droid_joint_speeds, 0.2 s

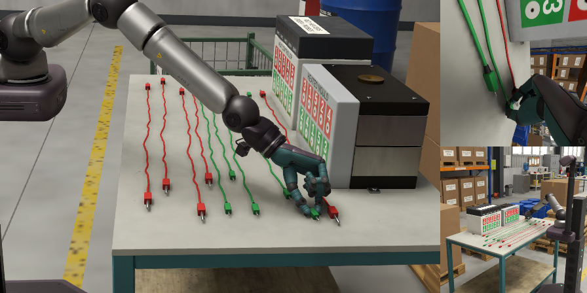R joints 44 70 15 54 -12 3 -61, 692 -481 14, 14 -66 -73, 98 21 0, 1, tips 15 34 125, 16 58 126, 6 43 74, -10 41 66, -22 39 60. Torso joints 680. Base. Camera 357 -1601 574, 12 93 -36, 99 -11 5

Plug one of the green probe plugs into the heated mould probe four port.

[0.00, 0.00, 0.00, 0.00, 0.00, 0.00, 0.00, 1.00, 0.005, 0.076, -0.033, 0.010, -0.071, -0.033, 0.000, 0.000, -0.010, 0.000, 0.000, -0.010, 0.004, 0.000, -0.010, 0.000, 0.000, 0.000, 0.00]
